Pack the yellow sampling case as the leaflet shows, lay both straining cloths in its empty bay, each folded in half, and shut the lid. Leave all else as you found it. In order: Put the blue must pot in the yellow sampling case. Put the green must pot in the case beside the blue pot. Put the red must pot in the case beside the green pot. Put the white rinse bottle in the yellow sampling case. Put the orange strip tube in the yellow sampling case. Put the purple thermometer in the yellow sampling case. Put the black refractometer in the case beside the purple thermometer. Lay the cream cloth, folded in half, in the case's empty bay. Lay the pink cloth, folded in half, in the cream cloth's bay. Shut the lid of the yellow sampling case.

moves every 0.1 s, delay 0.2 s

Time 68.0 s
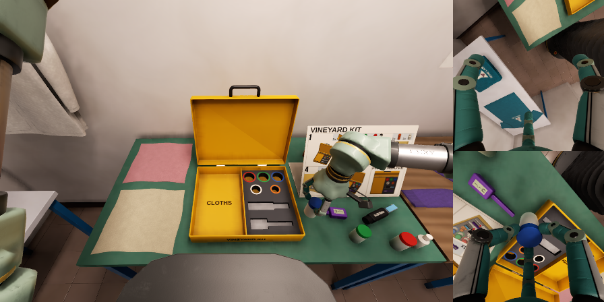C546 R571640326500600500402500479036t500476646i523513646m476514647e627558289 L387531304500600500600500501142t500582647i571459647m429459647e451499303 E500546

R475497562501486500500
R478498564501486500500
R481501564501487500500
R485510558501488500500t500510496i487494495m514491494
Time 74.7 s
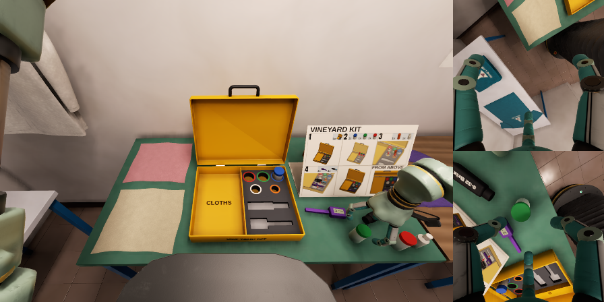C546 R611648309500600500414500449078t500453647i541524646m459524647e644559254 L387531304500600500600500501142t500582647i571459647m429459647e451498304 E500546

hold
hold
hold
hold
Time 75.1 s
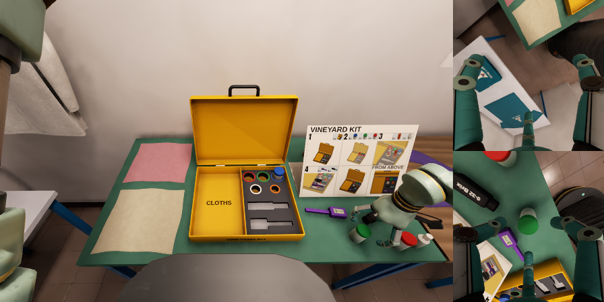C546 R616653310500600500414500448078t500453647i541524646m459524647e644560254 L387531304500600500600500501142t500582647i571459647m429459647e451498303 E500546

hold
hold
R498498500
hold
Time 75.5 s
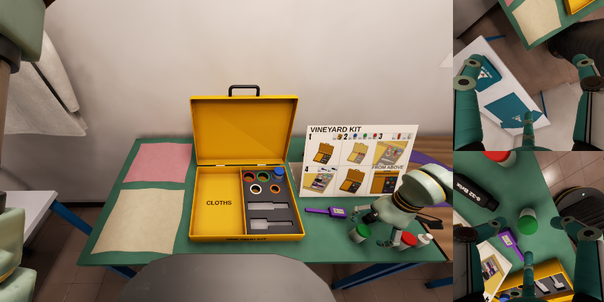C546 R616653310500600500414500448078t500453647i541524646m459524647e644560255 L387531304500600500600500501142t500582647i571459647m429459647e451498304 E500546

R498498499
hold
hold
R499504499t500504500i496498500m504498500
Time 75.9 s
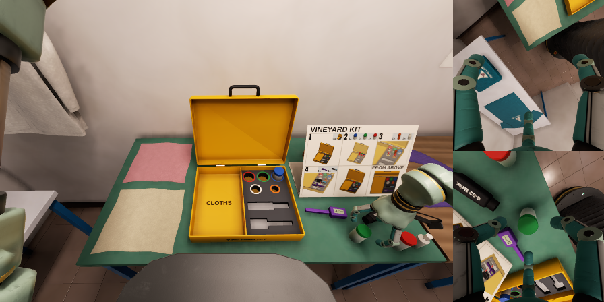C546 R616653310500600500414500448078t500453647i541524646m459524647e644560255 L387531304500600500600500501142t500582647i571459647m429459647e451498303 E500546

R499509499t500505500e498500509
R499517500t500505500i496498500m504497500e497500513
R500520500t500505500i496498500m504497500e496503514
R500520500t500505500i496498500m504497500
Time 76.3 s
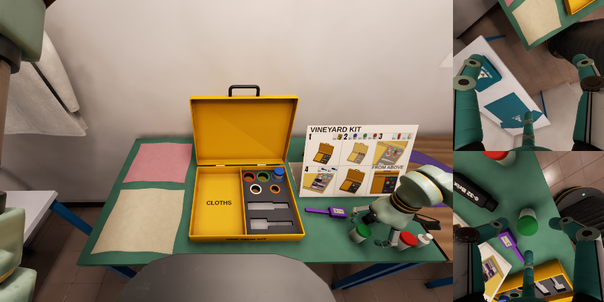C546 R616655311500600500414500448072t500456647i538522646m462522647e643561255 L387531304500600500600500501142t500582647i571459647m429459647e451498303 E500546

R499517499t500506500i496497500m505498500
R499511499t500506500i496497500m505498500
Rt500506500i496497500m505497500
Rt500506500i496498500m505497500
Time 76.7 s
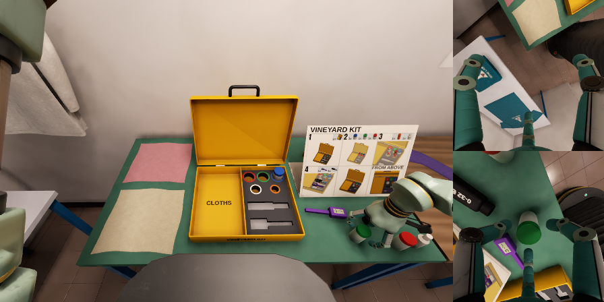C546 R616662311500600500414500448061t500463647i534520646m466519647e642562259 L387531304500600500600500501142t500582647i571459647m429459647e451498303 E500546

Rt500506500i496498500m505497500
Rt500506500i496498500m505497500
Rt500506500i496498500m505497500
Rt500506500i496498500m505497500
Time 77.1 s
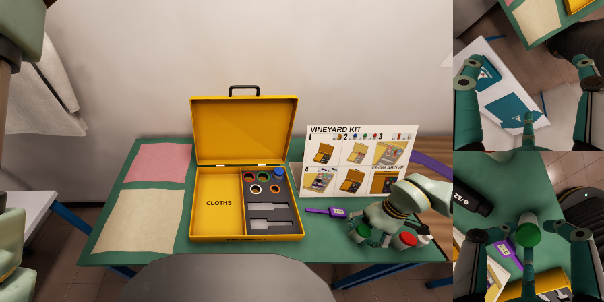C546 R616663311500600500414500448048t500470647i530517646m472516647e642562260 L387531304500600500600500501142t500582647i571459647m429459647e451498303 E500546

Rt500506500i496498500m505497500
Rt500500499i496498500m500500499
Ri496498500
Rt500506498i497498499m506496498
